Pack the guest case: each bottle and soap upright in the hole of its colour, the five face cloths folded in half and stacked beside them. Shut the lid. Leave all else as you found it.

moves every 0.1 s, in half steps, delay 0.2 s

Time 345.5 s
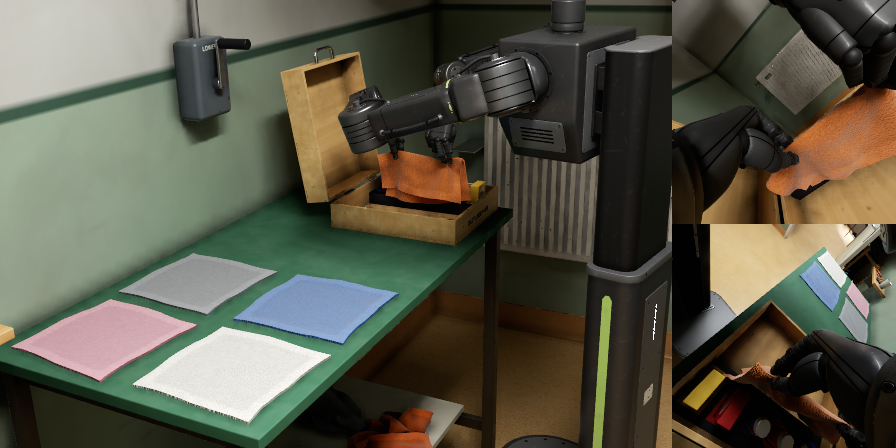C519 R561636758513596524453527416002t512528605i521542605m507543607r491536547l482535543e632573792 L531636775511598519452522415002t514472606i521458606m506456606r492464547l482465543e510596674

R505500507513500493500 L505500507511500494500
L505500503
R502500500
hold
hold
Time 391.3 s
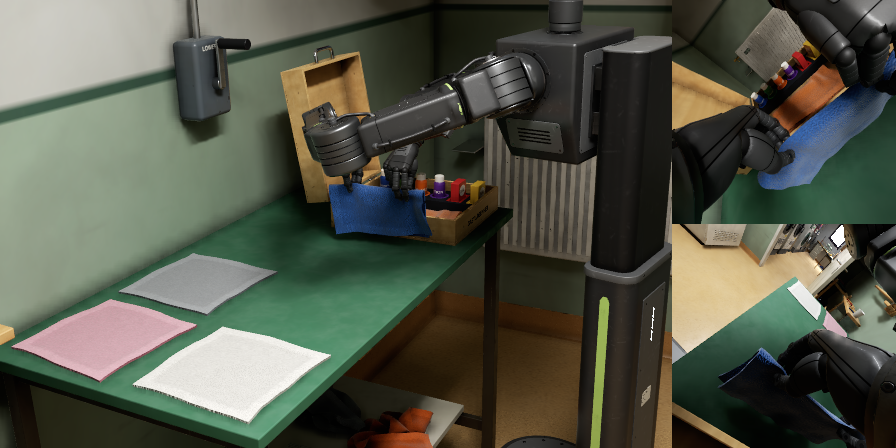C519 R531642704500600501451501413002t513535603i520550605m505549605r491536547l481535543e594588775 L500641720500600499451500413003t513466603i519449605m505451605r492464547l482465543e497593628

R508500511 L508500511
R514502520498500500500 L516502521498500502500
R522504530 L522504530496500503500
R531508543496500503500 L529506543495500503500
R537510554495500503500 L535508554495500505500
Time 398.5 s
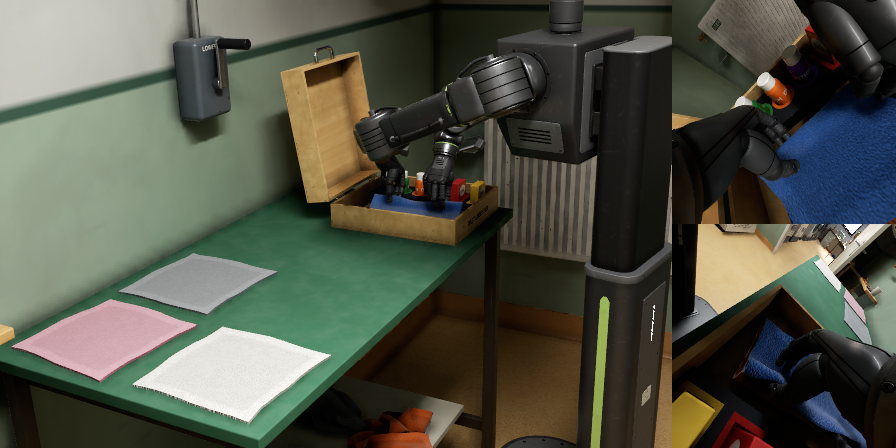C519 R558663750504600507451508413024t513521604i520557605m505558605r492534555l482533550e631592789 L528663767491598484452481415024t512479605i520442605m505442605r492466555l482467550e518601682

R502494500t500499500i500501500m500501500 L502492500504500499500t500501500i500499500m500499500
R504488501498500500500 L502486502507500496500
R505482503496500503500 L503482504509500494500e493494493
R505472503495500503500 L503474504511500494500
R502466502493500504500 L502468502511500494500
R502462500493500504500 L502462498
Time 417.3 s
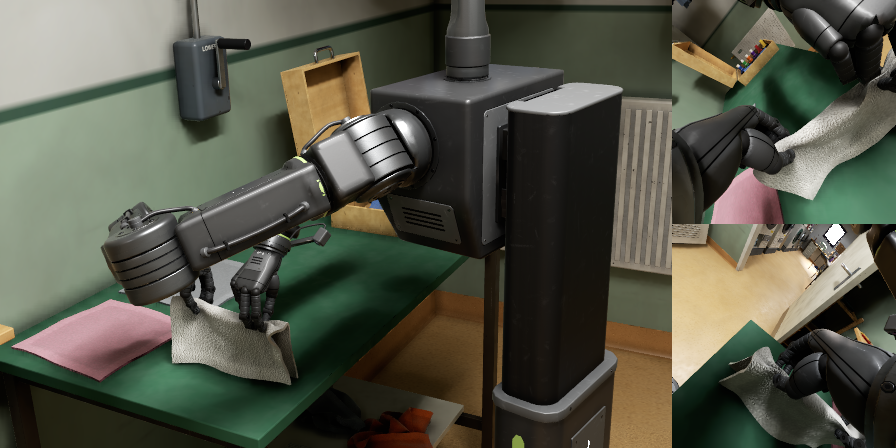C519 R462647565499600499447499415005t513534602i520551604m505551604r491536547l481535543e521606643 L432648582501600502448503415004t513465602i520448605m505450604r491464547l482465543e437591493

R513488563502498498500 L512486559
R515490562i499495499 L512488559498498502500e486506554
R514490560502498498500m500495498 L512488559498498502500e486504554
R514490560t501507498 L512488561498496502500
R514490560502498500500 L514490558
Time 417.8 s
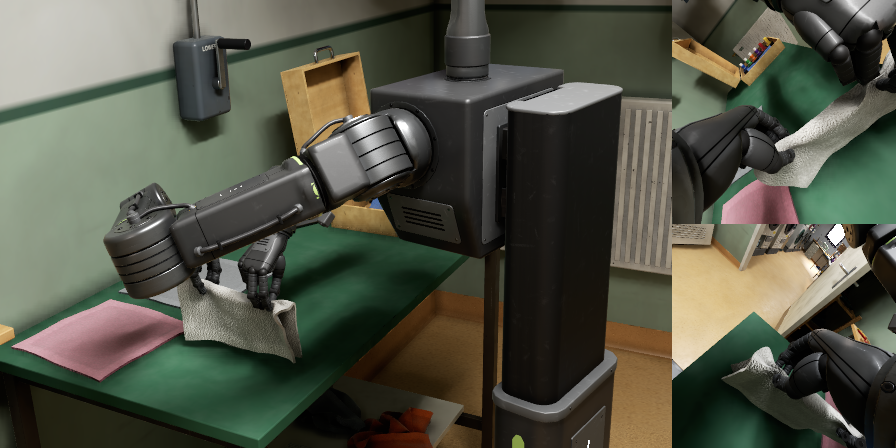C519 R464645578500600500449500414005t513534602i520551605m505551604r491536547l481535543e527604651 L434645594500600501449501414003t513465602i520448605m505450604r491464547l482465543e435593504

R513490555 L513490555
R512492549t501508497i499495498 L511490547500498502500
R510494541m499495498 L510492539
R509494533500498500500 L508494531500498502500
R507494523 L507496523
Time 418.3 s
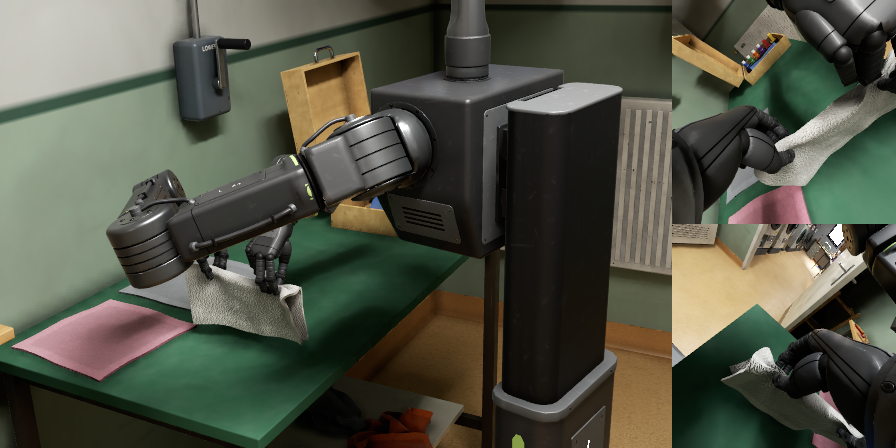C519 R466643590500600500449500414005t513534603i519551605m505551604r491536547l481535543e532602658 L436643606500600500450500413003t513465602i520448605m505450604r491464547l482465543e433594513

R505496515 L505496515
L504496507
R503500504502500500500
hold
hold
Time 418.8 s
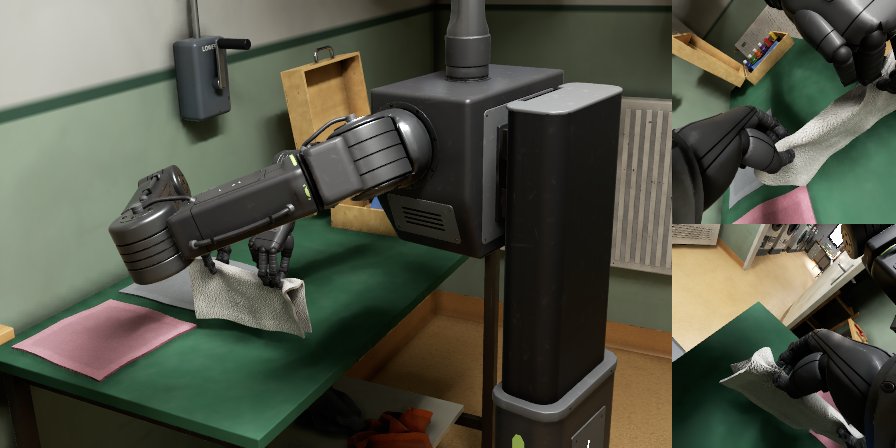C519 R466643592500600501450501413005t513534603i519551605m505551604r491536547l481535543e534601659 L436643608499600500451500413003t513465602i520448605m505450604r491464547l482465543e433594516

hold
hold
R504498499
Re498492502
B500499500
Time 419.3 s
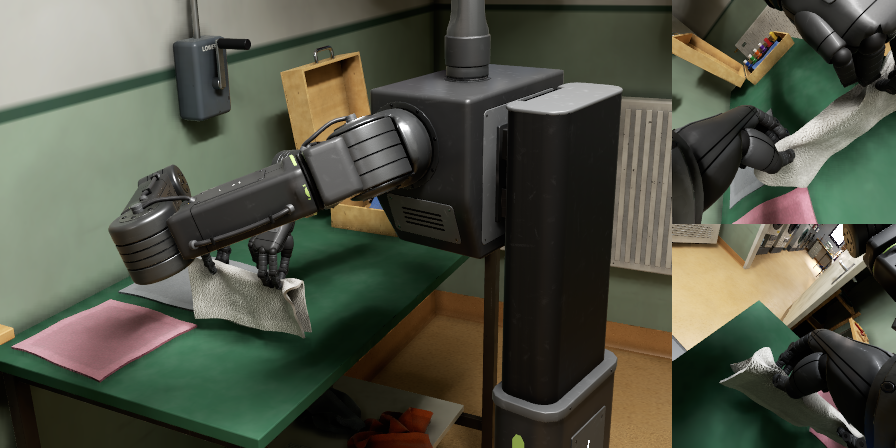C519 R466643592501600501450501413005t513534603i519551605m505551604r491536547l481535543e534601659 L436643608499600500451500413003t513465602i520448605m505450604r491464547l482465543e433594516

B501495500
B502488500
L505498503498500500500 B504479500
R505498505 B505471500
B507464499
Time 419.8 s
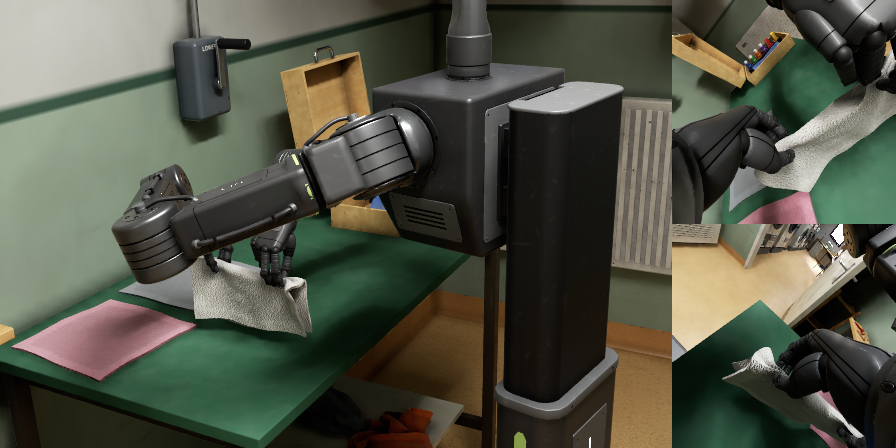C519 R469643596501600501450502413005t513534603i519551605m505551604r491536547l481535543e537600664 L438643612499600500451500413003t513465602i520448605m505450604r491464547l482465543e435594521

B508458499
B509451499
B509446500
B510441500
L504498501 B511438499
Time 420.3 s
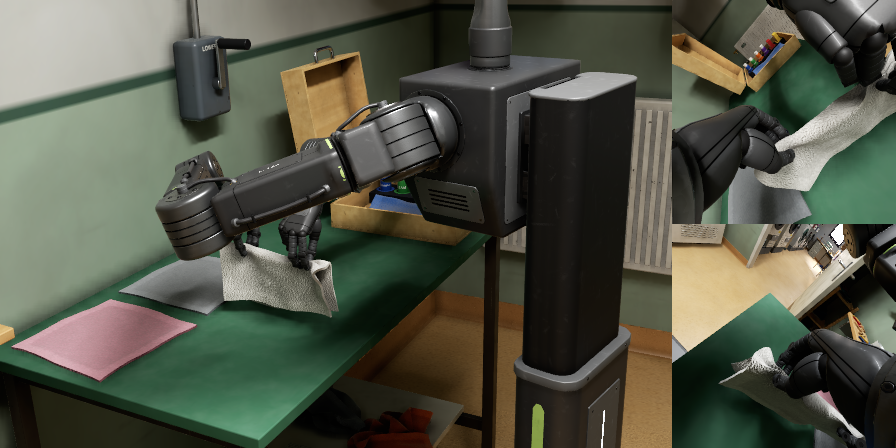C519 R481643618501600501450501414005t513534603i519551605m505551604r491536547l481535543e549600685 L451643634499600500450499413003t513465602i520448605m505450604r491464547l482465543e448594542

B512434499
B513432499
B513431499
B512431499
B512431499
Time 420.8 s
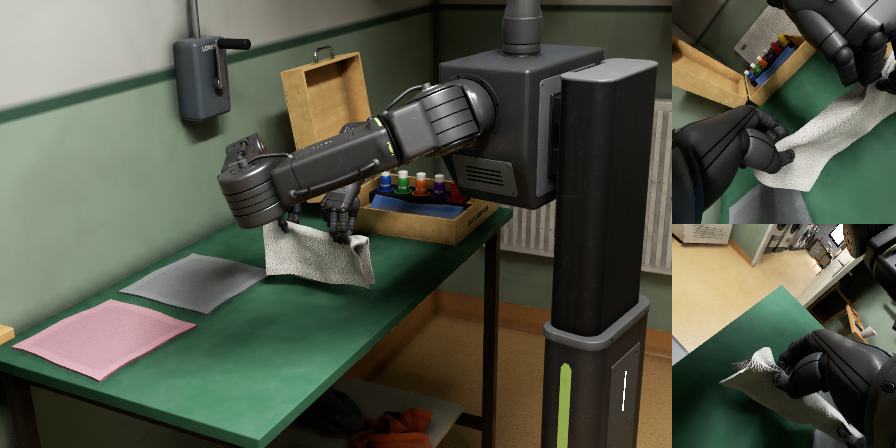C519 R503643653501600501449501414005t513534603i519551605m505551604r491536547l481535543e568600716 L472643669499600499450499413003t513465602i520448605m505450604r491464547l482465543e466594574

B512432499
B512435499
B511438499
B511442499
B510447500
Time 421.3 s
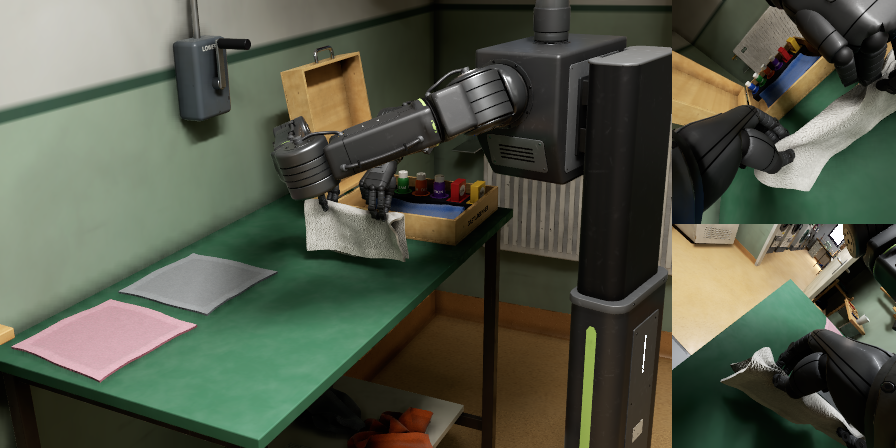C519 R520643682500600501449501414005t513534603i519551605m505551604r491536547l481535543e588600748 L490643698499600499450499413003t513465602i520448605m505450604r491464547l482465543e486594606

B509453500
B507460500
R501500496500500500500 B506466499
B505473499
B503481500
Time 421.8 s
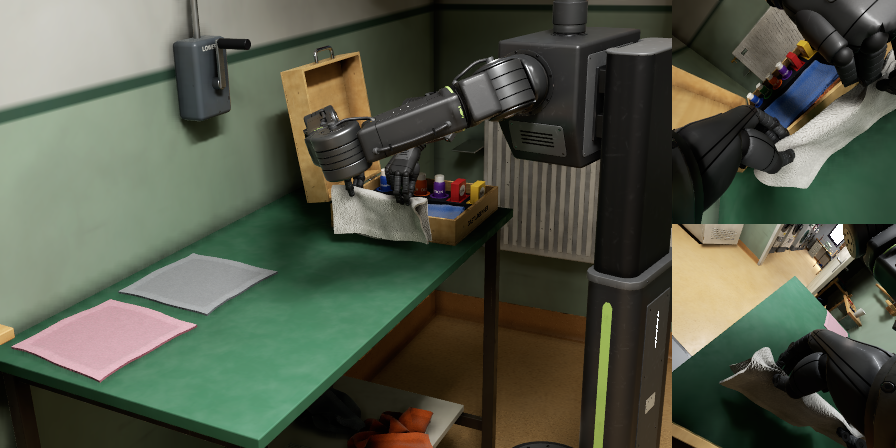C519 R533643703500600501449501414005t513534603i519551605m505551604r491536547l481535543e601600769 L503643720499600499450499414003t513465602i520448605m505450604r491464547l482465543e498594627

R499498496 B502489500
R499498494
hold
hold
hold
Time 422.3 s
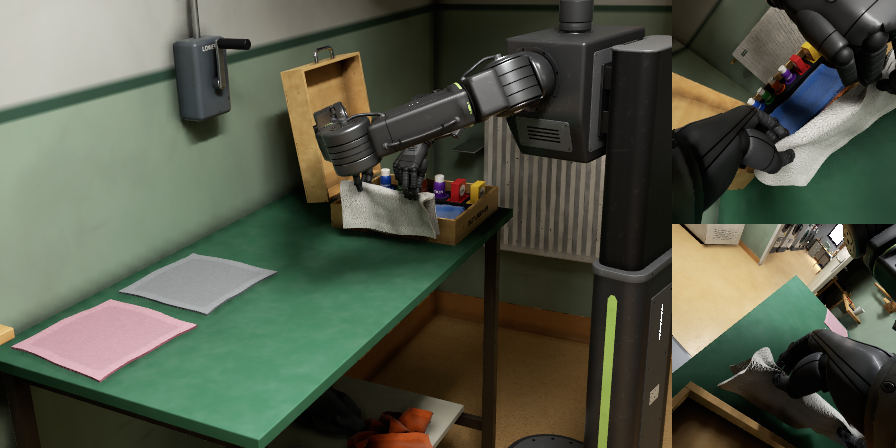C519 R536643708500600501449501414005t513534603i519551605m505551604r491536547l481535543e604600774 L506643724499600499450499414003t513465602i520448605m505450604r491464547l482465543e501594632

hold
hold
hold
R505500503 L505498503
R506500509 L506500509
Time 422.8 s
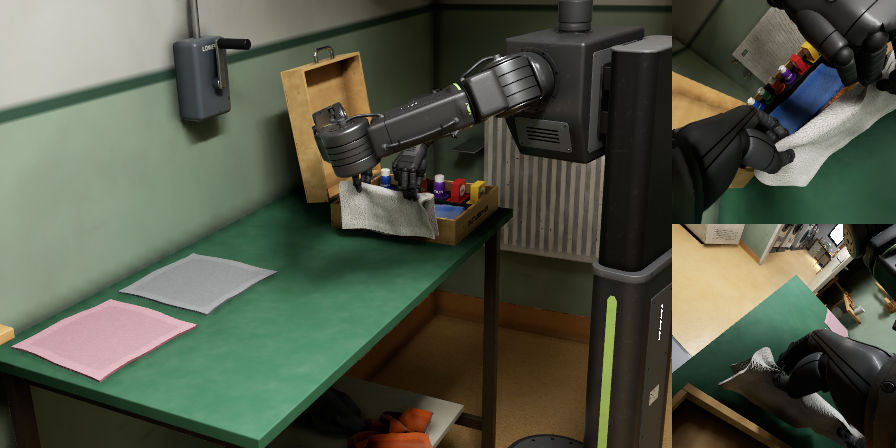C519 R536643708501600501449501414005t513534603i519551605m505551604r491536547l481535543e604600774 L506643724499600499450499414003t513465602i520448605m505450604r491464547l482465543e501594632

R510502518498500502500 L510502518496500503500
R514502530496498503500 L514504530
R521506543495498503500 L521506543493498504500
R525508552493498504500 L525506554493498504500
R528510558493498504500 L528508560491498506500
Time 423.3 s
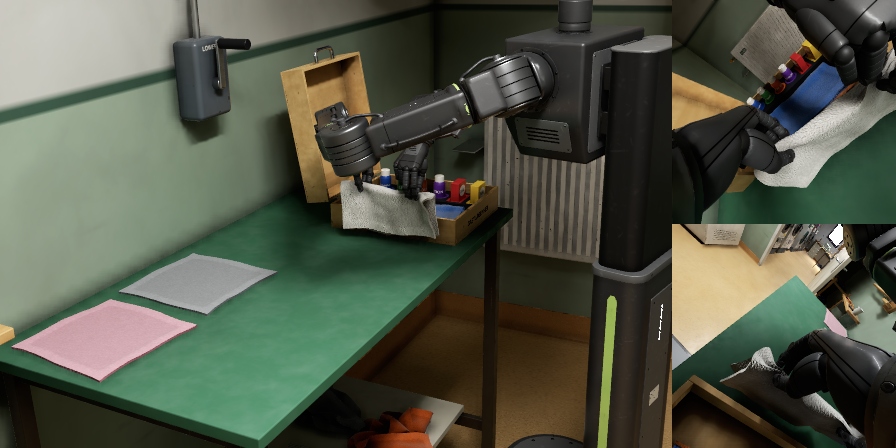C519 R538644713499600499450499414005t513534603i519551605m505551605r491536547l481535543e608601776 L508644729498600497450496413003t513465603i520448605m505450604r491464547l482465543e501595637

R529512562493498504500 L531510563491498506500
R531512561495498503500 L533512561489498508500t501492497
R532514557495498503500 L532514559489500508500
R528514549 L531512551489500508500
R524512540496500503500 L525512542491500506500
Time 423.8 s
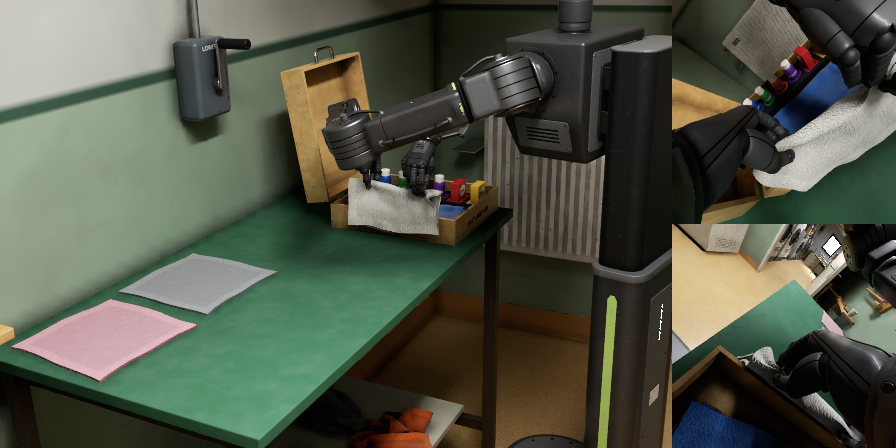C519 R543646724497600494451494413004t513534603i519551605m505551605r491536547l481535543e619602781 L513646741494599490451488414003t513465603i520448605m505450604r491464547l482465543e503596652

R518508529 L518508529
R512506518498500500500 L514506518496500503500
L508502509
hold
R502500500
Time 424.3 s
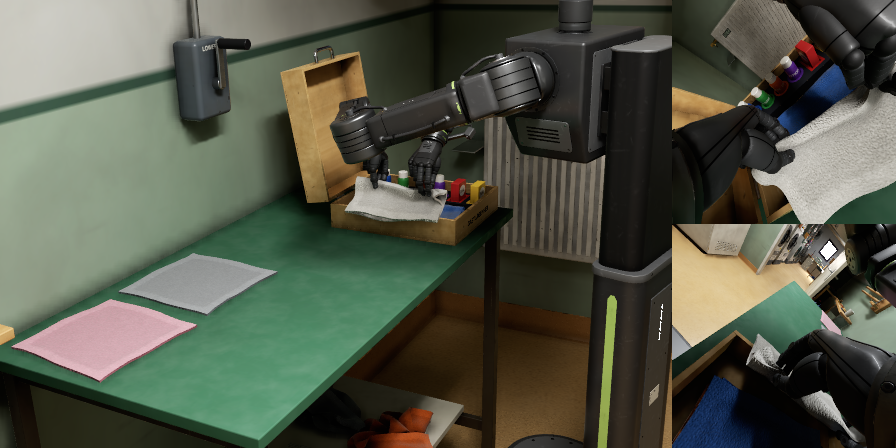C519 R546648730496600492451491413004t513534602i519551605m505551605r491536547l481535543e625603783 L516648747492599485451483414003t513465603i520448605m505450604r491464547l482465543e506596661

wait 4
L499498496
R499498496
hold
hold
hold
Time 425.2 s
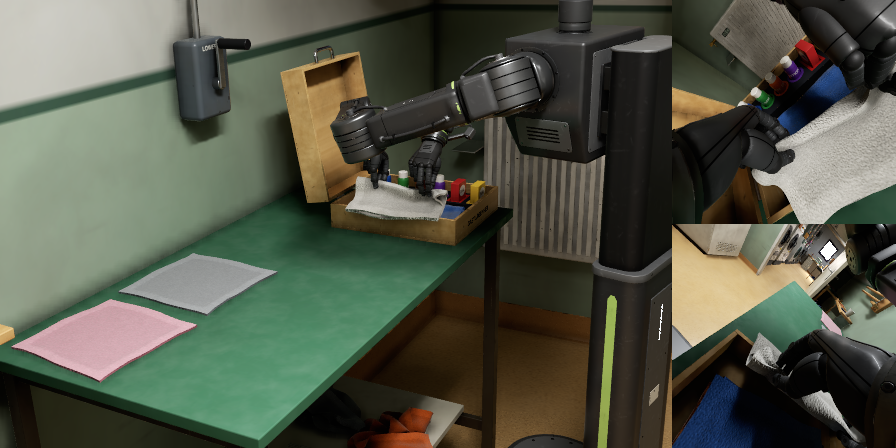C519 R546648730496600492451491413004t513534602i519551605m505551605r491536547l481535543e625603783 L516648747491598485451483414003t513465603i520448605m505450604r491464547l482465543e506596661

hold
R504500501 L502500500
R505502503 L505500503498500500500
R507504507 L507504507
R509506513 L511506512496500503500
R514510518 L512510518495500503500
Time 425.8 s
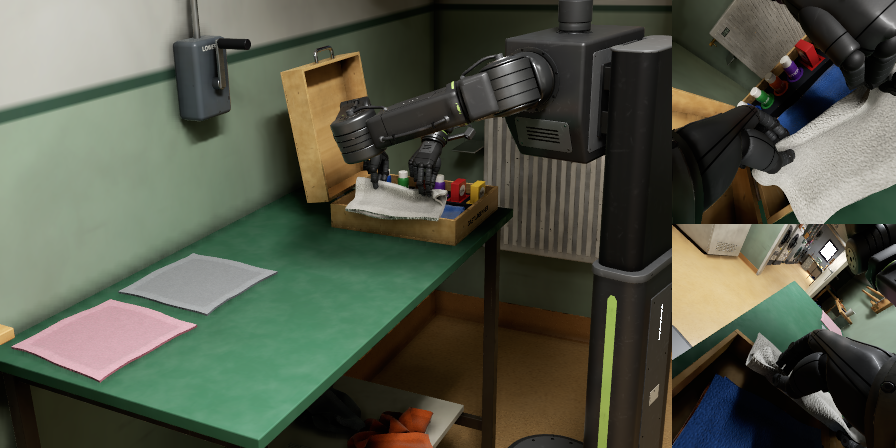C519 R546648731496600492451491413004t513534602i519551605m505551605r491536547l481535543e626603783 L516648748491598484451482414003t513465603i520448605m505450604r491464547l482465543e506596662

R515512524 L517512523495500503500
R517514525 L517514525495500503500
R517514525 L520514527495500505500
R517516525 L518516527495500505500e518496541
R517518525e517498505 L517516525
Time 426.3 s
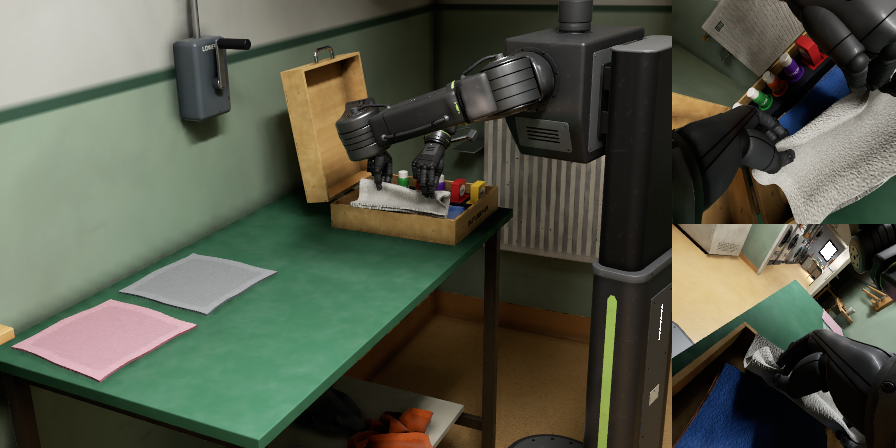C519 R549651735496600492451491413004t513534602i519551605m505551605r491536547l481535543e630603784 L519651752489597480452478415003t513465603i520448605m505450604r491464547l482465543e509596668

R517518525 L517518525496500503500
R515518525502500500500 L517518525496500503500
R515520524 L515518524
R515520524 L515520524496500503500
R515520524502500500500 L515520524
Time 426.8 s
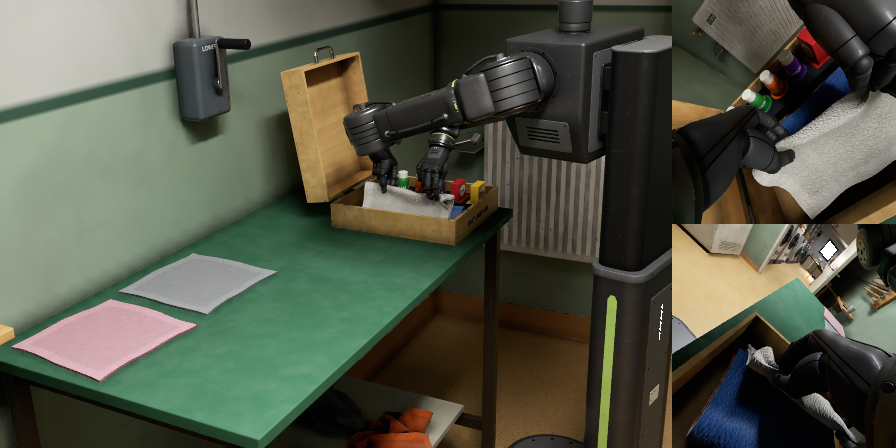C519 R553656741496600493451492413004t513534602i519551605m505551605r491536547l481535543e634603785 L523655758487596477452474416003t513465603i520448605m505451604r491464547l482465543e513596676

R515520522504500499500 L517520523496500503500
R516520521504500497500 L517520523496500503500
R516520521505500497500 L517520523496500503500
R514516520 L515516522496500503500
R511514516 L511514516
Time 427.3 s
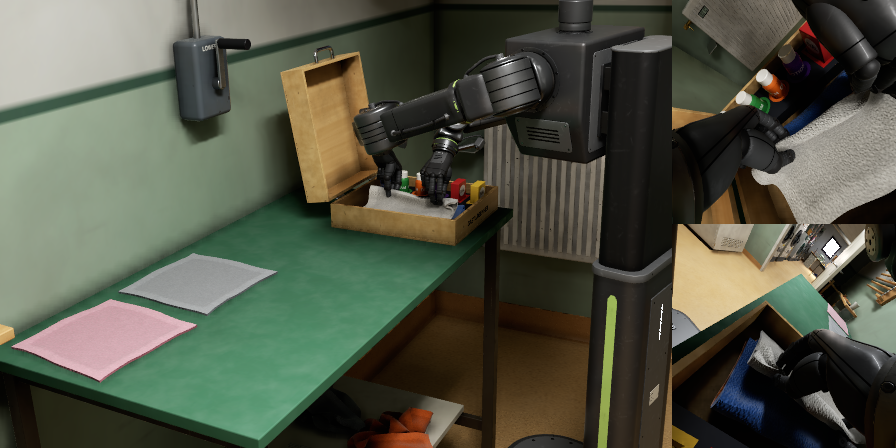C519 R555659746497600495451494413004t513534602i519551605m505551605r491536547l481535543e637604785 L525659763486596475453471417003t513465603i520448605m505451604r491464547l482465543e519598683

R508510511504500499500 L508508511498500502500
R505506507 L505506507
hold
hold
hold
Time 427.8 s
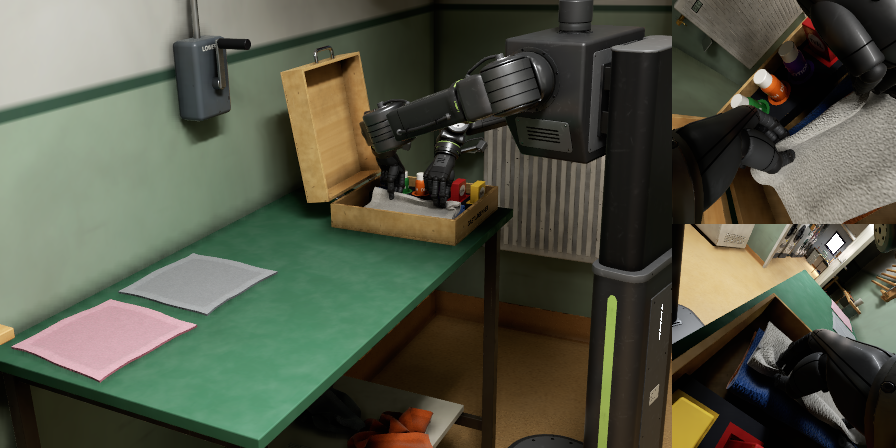C519 R557662749498600497451496413004t513534603i519551605m505551605r491536547l481535543e638604785 L527662766485595473453469417003t513465603i520448605m505451604r491464547l482465543e522598687

hold
Rt501506498i500495499 Lt501493498m500504499r500500501
R499498496502500498500m500496498 L501496496502500500500t500499500i500502500m500501500r500500503l500500502
R499496496504500497500t500503499i500497499m500497499r500500501l500499501 L501496496504500497500t499506501i500500501m500497501r500502507l501502504
R500496498507500496500t500496501i500501500m500501500r500499502l501499502 L499494496507500496500t499509502i500498501m500496501r500501504l500501504
R500494498511500494500t499490501i500504500m500504500r501498507l501499504 L499492496509500494500t499512501i500496500m500493501
R502492498513500493500t499491501i500503500r500499504l501498505 L499492496513500493500t500506501i500498500m500498500r500500502l500500501
R502492498511500494500t499490501i500505500m500506500 L499492496513500493500t500506500i500496500m500496500l500500501
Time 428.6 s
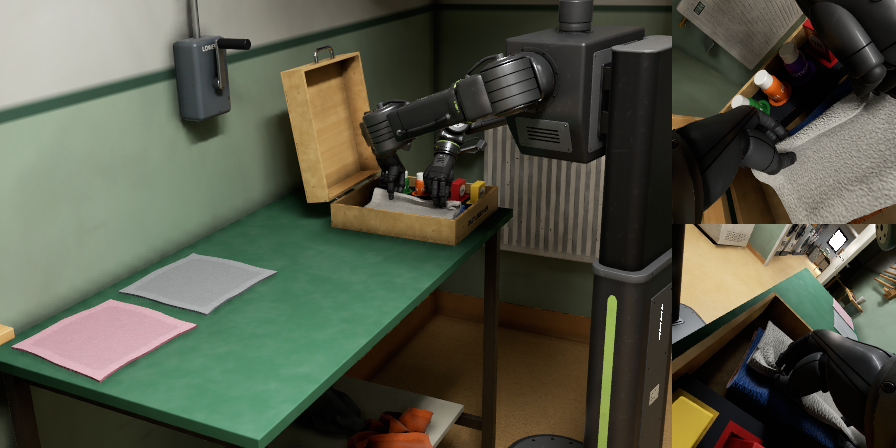C519 R557661749499600499451499413008t513532603i520552605m505551605r491536549l482534544e637603785 L527661766486596475453472417012t513472604i520447606m505448605r491465552l482467547e521599685

R500494498509500494500t500495501m500503501r500500502 L501494496511500494500t500501500i500498500m500499500l500500501
R500496498507500496500i500503500m500503500l500500502 Lt500502500i500497500m500497500r500500502l500500501
R502496498505500497500m500501500 L502496498505500497500l501500501
Rr500500501
Rr500500501 Lt500501500r500501501l501500501
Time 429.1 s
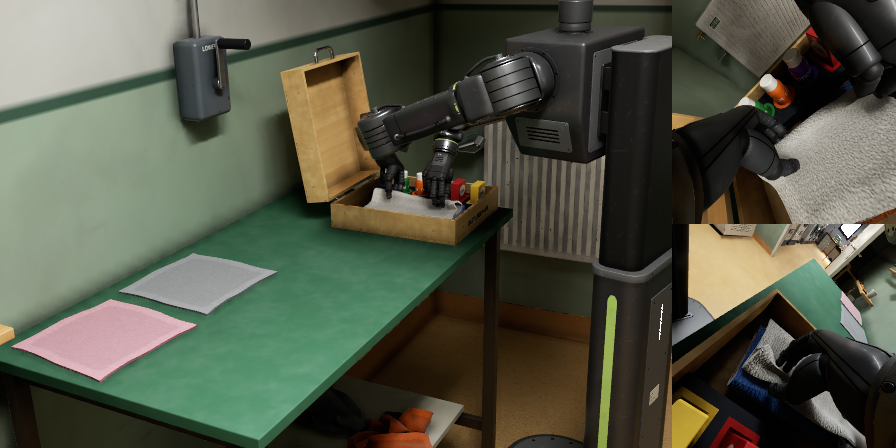C519 R557660749504600507451508413024t512521605i520557605m505557605r492534554l482533550e635602785 L527660766490598483452480415023t512478605i520442605m505443605r491466555l481466549e519600682

hold
Rr500499501
Ll500501501
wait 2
R502496498 L502494498502500498500
R502490500498500500500t500499499i500501500m500501500 L502490500504500497500t500501500
R503484504496500503500 L504484501507500496500
R505478503496500503500t500499500 L505478503511500494500i500499500m500499500
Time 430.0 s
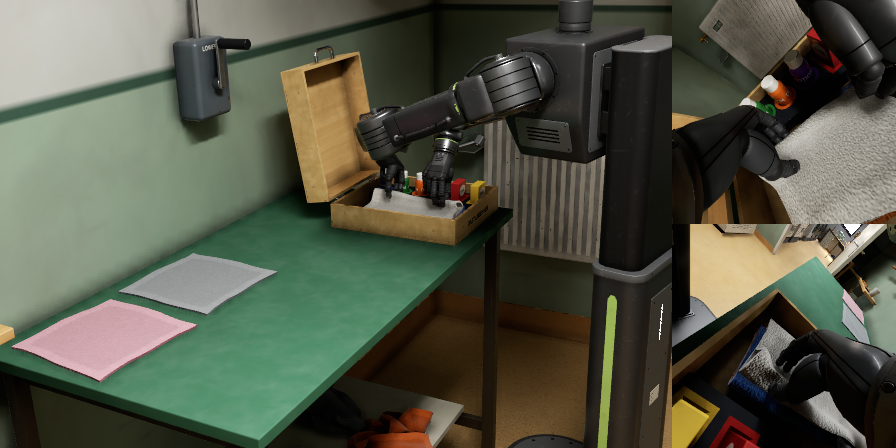C519 R557660750504600507451508413024t512521605i520558605m505558605r492534556l482533550e635601786 L527660766491598484451481415025t512479605i520442606m505442605r491467556l482467550e519600681

R505470503495500503500 L505470503513500493500
R502464502493500504500 L502464502511500494500
R500462498493500504500 L502462498
R499464496495500503500 L499462494
R499468496495500503500 L499466494502500498500
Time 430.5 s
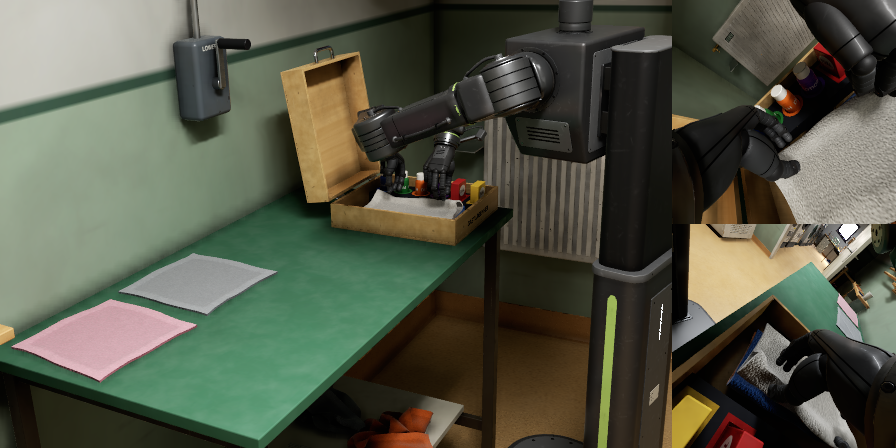C519 R558655750502600503451504413026t512520605i520559605m505559605r492534556l482533550e637600787 L528655768494599491451489414026t512480605i520441606m505441605r491467556l482467550e516600679

R501476496 L499474494
R501482496 L501482494502500500500
L501488496
hold
hold
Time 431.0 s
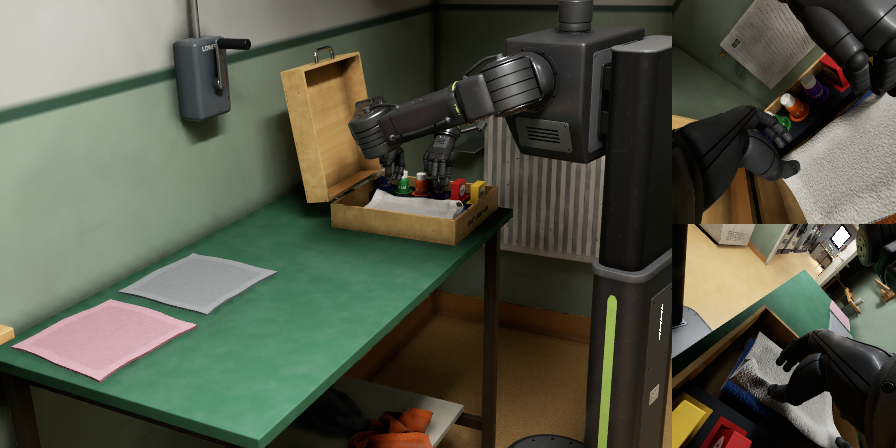C519 R558649750500600500451500413026t512520605i520559605m505559605r492534556l482533550e638598787 L528649767495600492451491413026t512480605i520441606m505441605r491467556l482467550e515598677

R500498498
hold
hold
hold
hold
R499498496
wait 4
B500505502
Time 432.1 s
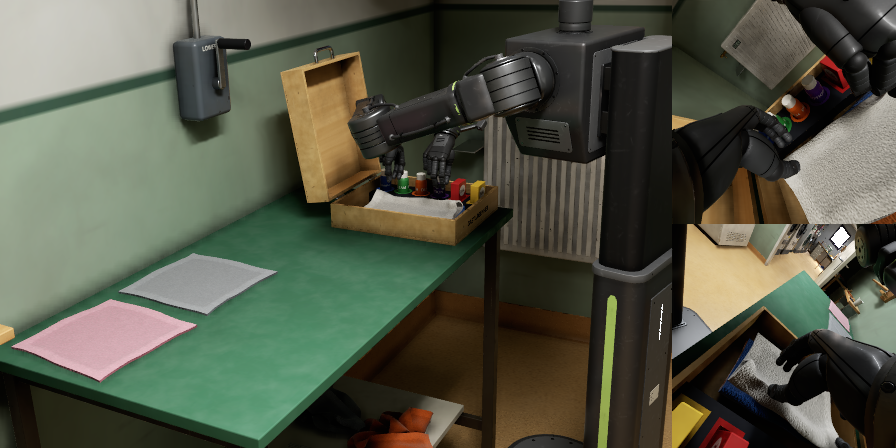C519 R557649750500600500451500413026t512520605i520559605m505559605r492534556l482533550e638598787 L528649767495600492451491413026t512480605i520441606m505441605r491467556l482467550e515598677

B501514505
R499498494500500500500 B501525508
B502534511
B502542513
B502550516
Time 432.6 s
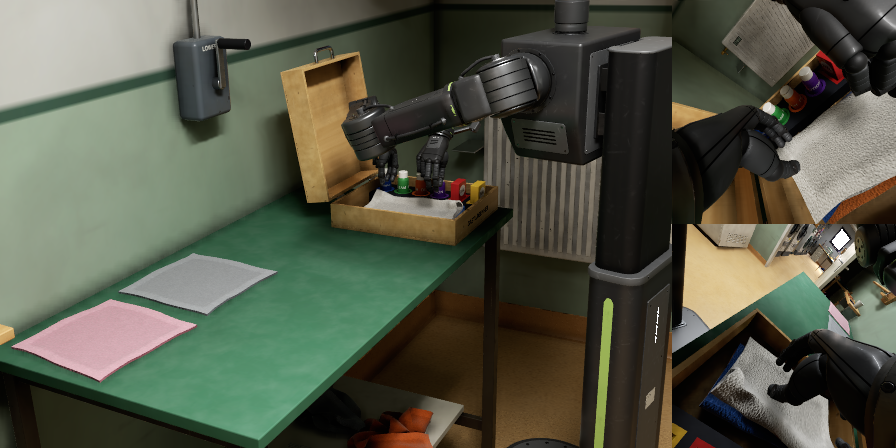C519 R549649742500600500453500412026t512520605i520559605m505559605r492534556l482533550e628599781 L519649758495600492453491412026t512480605i520441606m505441605r491467556l482467550e507598668

B502556518
B502561520
B502565521
B503568522
B503568522
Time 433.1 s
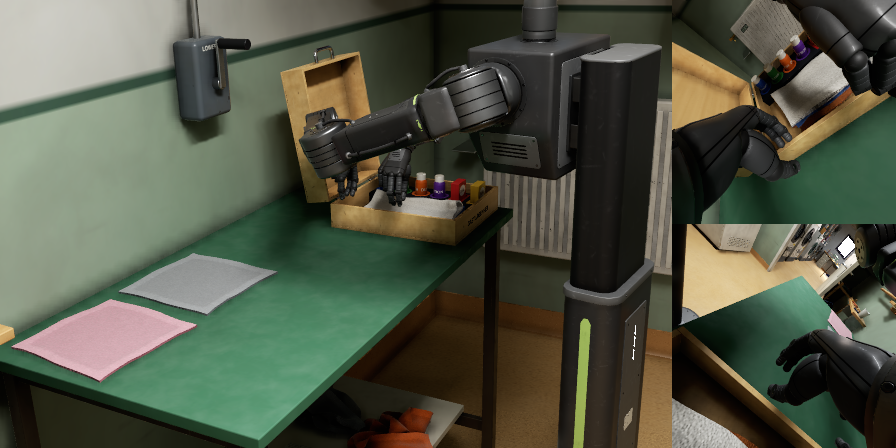C519 R519649710500600500460500408026t512520605i520559605m505559605r492534556l482533550e599598758 L488649724496600492460491409026t512480605i520441606m505441605r491467556l482467550e486598637

B502567522
B502564521
B502560520
B502555518
B502549516
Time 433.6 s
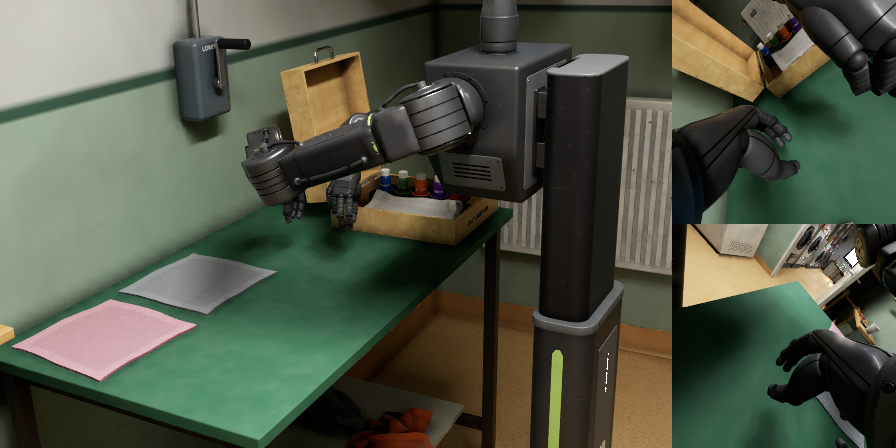C519 R492649675500600500467500405026t512520605i520559605m505559605r492534556l482533550e568598730 L460649687497600492467491406026t512480605i520441606m505441605r491467556l482467550e465598600

B502541513
B502533511
B501523508
B501513504
hold
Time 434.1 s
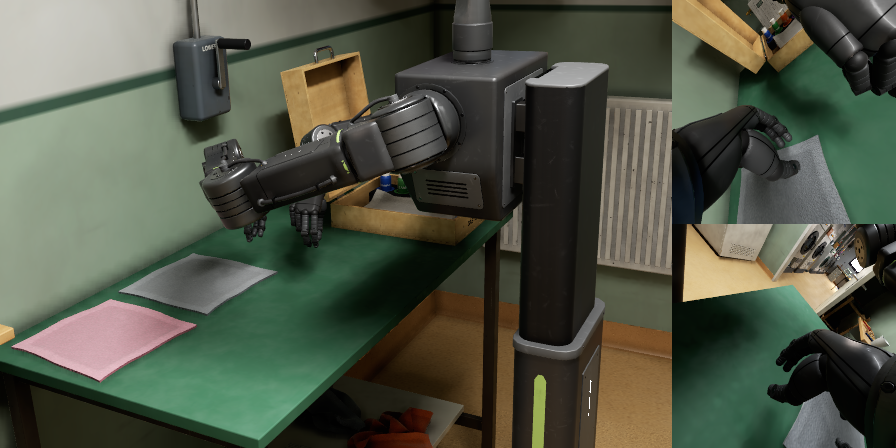C519 R479649656500600500471500404026t512520605i520559605m505559605r492534556l482533550e550598712 L446649666497600492471491405026t512480605i520441606m505441605r491467556l482467550e454598577

hold
L502500502
hold
hold
R497500496500502500500t500499500i500501500m500501500 L498498488
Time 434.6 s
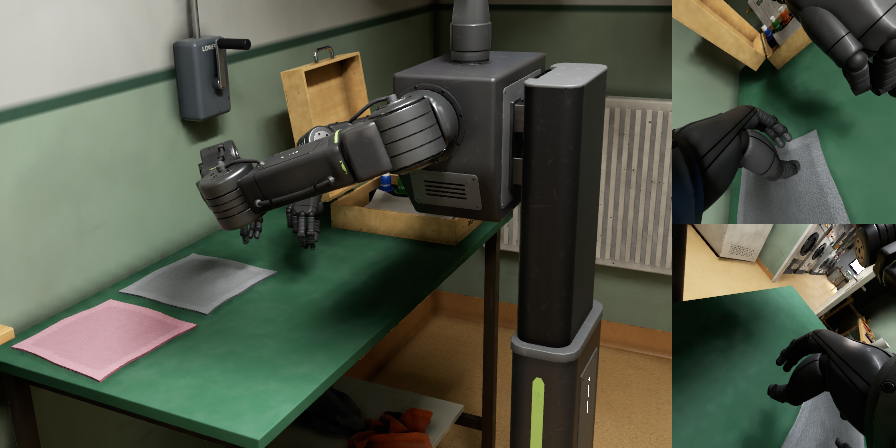C519 R479649657500600500471500404026t512520605i520559605m505559605r492534556l482533550e550598711 L446649667497600491471491405026t512480605i520441606m505441605r491467556l482467550e453598577

R494500499500504500500t500498500i500502500m500502500 L495498483502502500500t500502500i500498500m500498500
R486502501500508500500 L489496467504504499500
R476504503500510500500t500497500i500502500m500503500 L480496449504506499500
R464506503498514502500t500497500i500503500m500503500 L471494426505508497500t501503500i500498500m500498500
R452510504498518502500 L462494410507508496500
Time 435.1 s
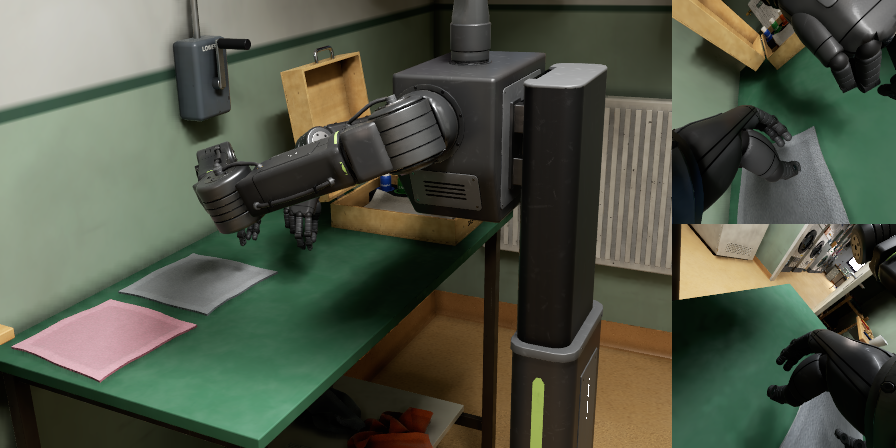C519 R476650657500600499467499406031t512518605i520561605m505561605r492534556l482533550e548599710 L444649661497600493469493405030t512482605i520439606m505439605r491467556l482467550e452599572

R437516502500518502500t500496500i500504500m500504500 L459494398507510496500t500504500i500496500m500496500
R424520499500516500500t500497500i500502500m500502500 L456494394507510496500t500502500i500498500m500498500
R414522497500514500500t501495500i500504500m500504500 L456494394507512496500t500504500i500496500m500496500
R411524495500512500500t501498500i500502500m500502500 L456496394507512496500t500502500i500499500m500499500e497496415
R409526496502510502500t500495500i500505500m500505500 L459496396507510496500t500505500i500495500m500495500
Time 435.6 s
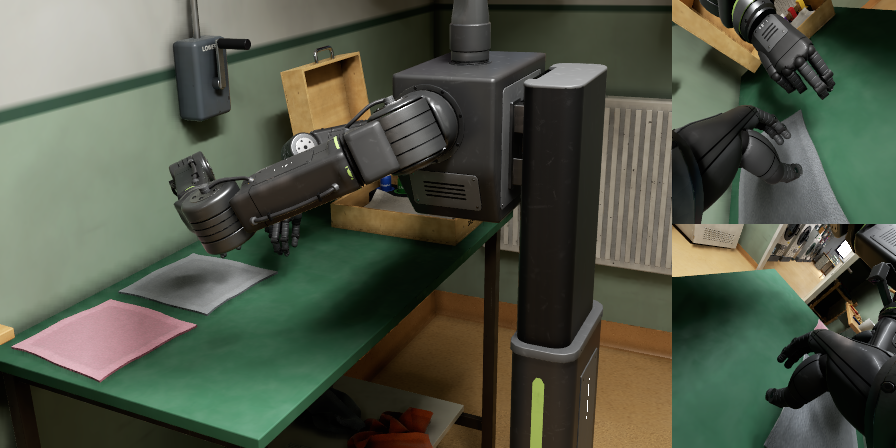C519 R462653657500600498457499410041t512513605i520566605m505566605r492534556l482533550e540602706 L435648641499600499462499407039t513486605i520435606m505435605r491467556l482467550e449600553

R409526496502510502500t500498500i500502500m500502500 L460498394505510497500t500502500i500499500m500499500
R409526496502510502500t500495500i500505500m500505500 L462500393504508497500t500506500i500494500m500494500
R411526495502512502500t500498500i500502500m500502500 L463500397502508498500t500502500i500498500m500498500
R416534496502510502500t500495500i500505500m500505500 L469502408500506498500t500505500i500495500m500495500
R424542497502510502500m500503500 L475502424500506500500t500502500i500498500m500498500
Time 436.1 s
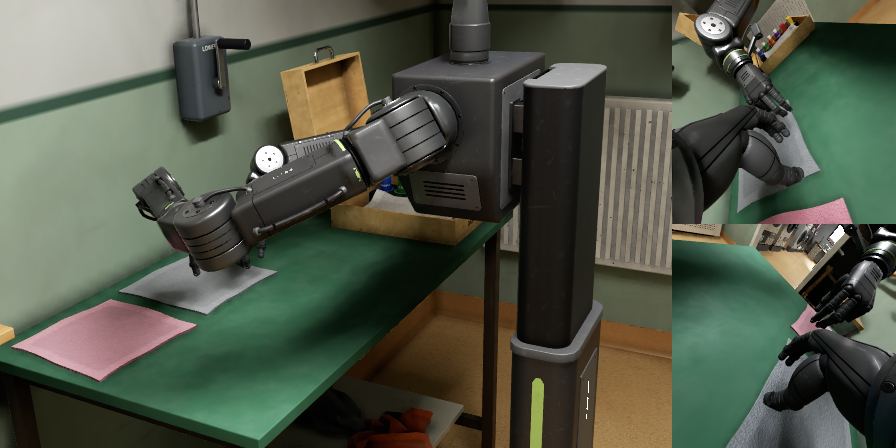C519 R442659657500600499450499413050t513508605i520571605m505571605r492534556l482533550e525604694 L427648620501600503456503410049t512491605i520430606m505430605r491467556l482467550e450599536

R445548499 L483500444t500504500i500497500m500496500
R469550498 L489500464m500498500
R488542500 L496498480498502500500
R496532501
hold
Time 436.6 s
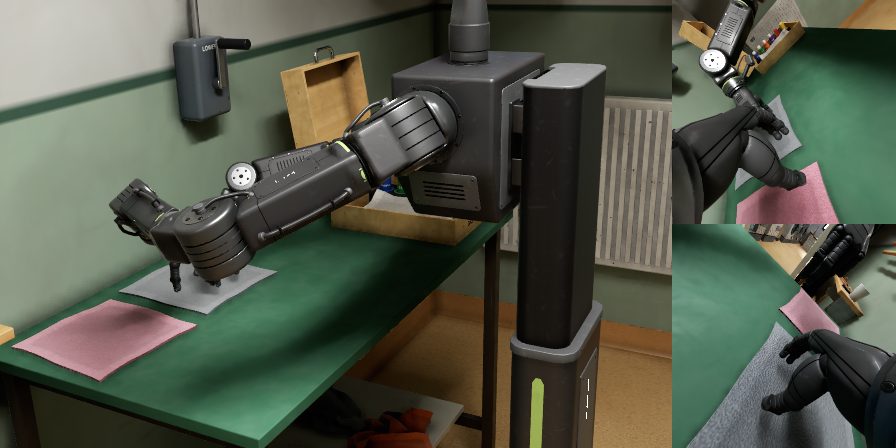C519 R433669656500600500447500415056t512505605i520574605m505574605r492533556l482533550e515606681 L423648610501600503454503411056t512495605i520427606m505426605r491467556l482467550e452599529

hold
hold
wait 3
R506498501
R507498505 L505498503
hold
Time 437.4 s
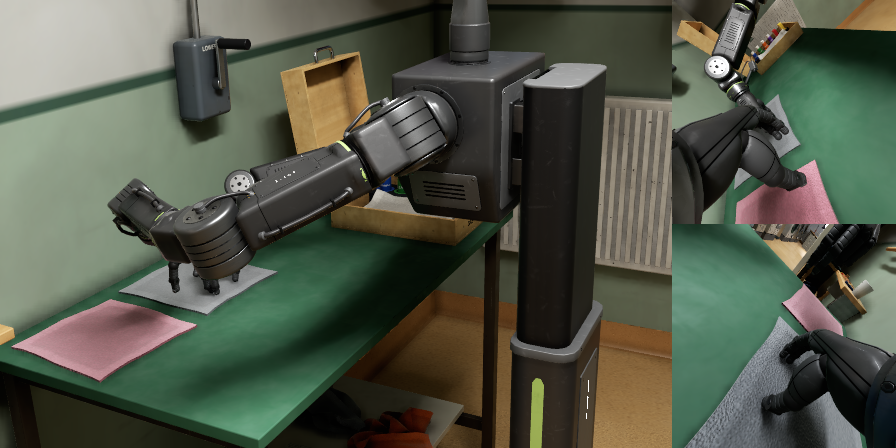C519 R433670657500600500447500415056t512505605i520574605m505574605r492534556l482533550e514607680 L423648610501600502454503411056t512495605i520427606m505426605r491467556l482467550e452599529

hold
L502498502
hold
hold
hold
hold
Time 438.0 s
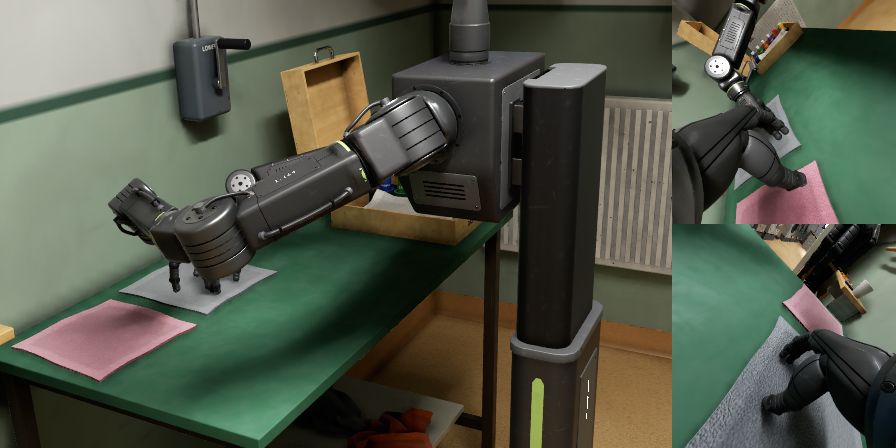C519 R433670657500600500447500415056t512505605i520574605m505574605r492533556l482533550e515607680 L423648610501600502454503411056t512495605i520427606m505426605r491467556l482467550e452599530

R504500499
R504502499
R504504499
hold
R504504499
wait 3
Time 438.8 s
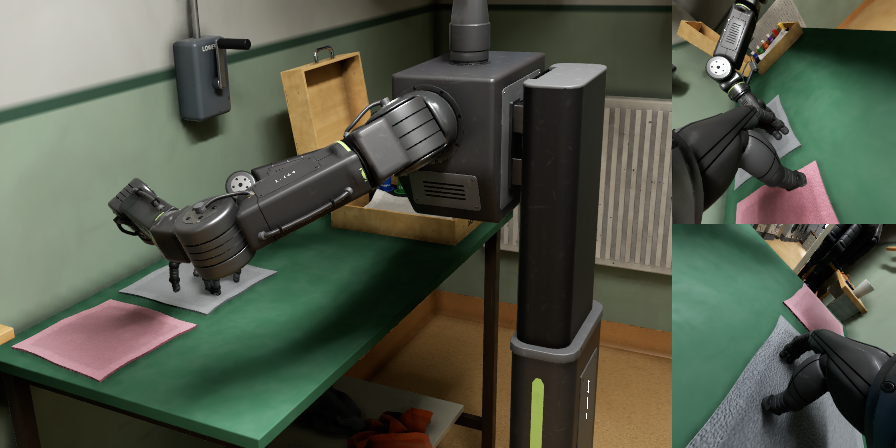C519 R433671657500600500447500415056t512505605i520574605m505573605r492533556l482533550e514607679 L423648610501600502454503411056t512495605i520427606m505426605r491467556l482467550e452599530

hold
R506502499m500501501
R510502498t500501500
R515502495
R520502490t501501500
R528502486i500500501m501501500
R533502483
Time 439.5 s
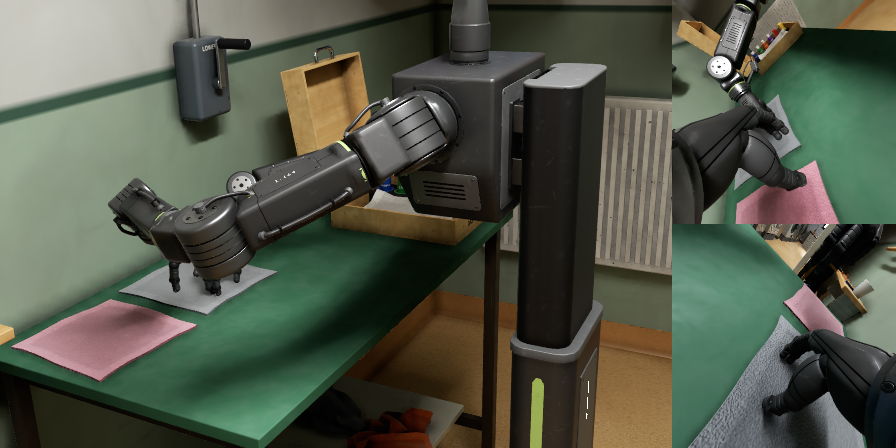C519 R434671657499600500447500415056t511505604i520574605m504573605r492533556l482533550e516608681 L423648611501600502454503411056t512495605i520427606m505426605r491467556l482467550e452599530

R539502480t503500500
R541502480i501500500
R543502479m502500500
R543502479t503500500
R543502479
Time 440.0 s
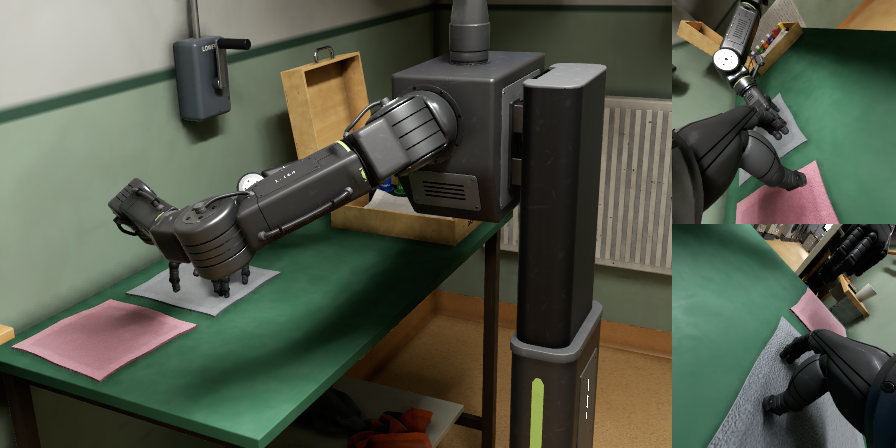C519 R440671653499600500447500415056t512505604i519574606m505574605r492533556l482533550e522610687 L423648610501600502454503411056t512495605i520427606m505426605r491467556l482467550e452599530

R543502479i502500499
R542502477
R542504477
R542502477t501499500m499500500
R543502479
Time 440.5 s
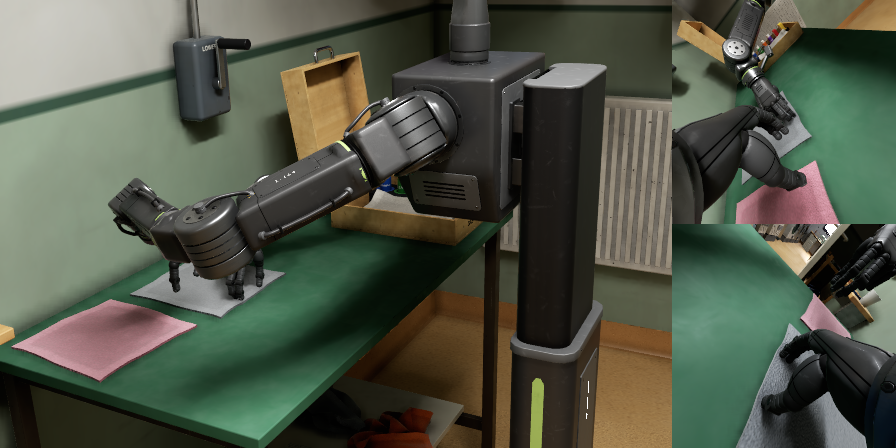C519 R448671649499600500447500415056t513505604i521574605m506574605r492534556l482533550e528611691 L423648611501600502454503411056t512495605i520427606m505426605r491467556l482467550e452599530

R543502479
R542502477t499500500i500500501
R542502477i499500501m501500501
R542502477m502500501
R542502477t499500500
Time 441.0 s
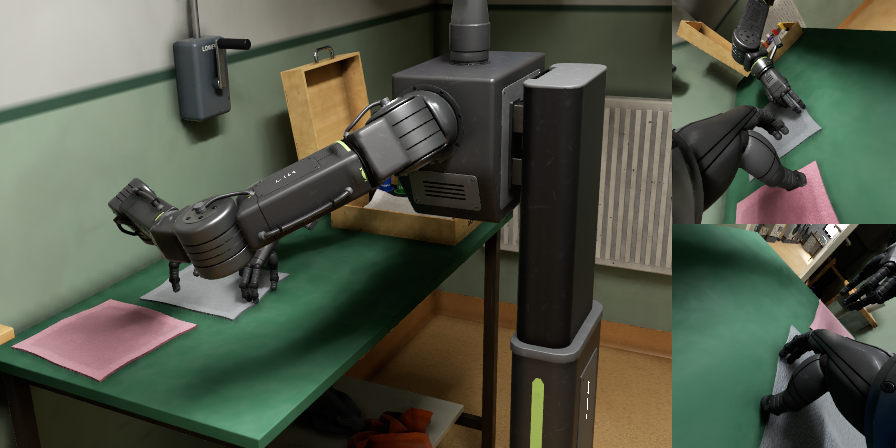C519 R455671645499600500447499415057t514505604i521574605m504574605r492533556l482533550e533612694 L423648611501600502454503411056t512495605i520427606m505426605r491467556l482467550e452599530

R542504477
R542504477m502499500
R543504479
R545502479
R542502477
